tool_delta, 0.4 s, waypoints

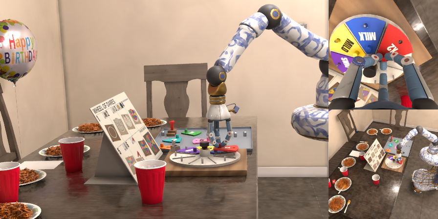R 182 449 1926, 0 100 -1, 9 -1 -100, 7, tips 0 -10 146, 10 6 146, -11 7 146. Base. Camera 1292, -1 16 99, 100 5 0

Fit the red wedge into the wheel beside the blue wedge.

R502500510500500500507t500520488i475486481m526484480 B500500500
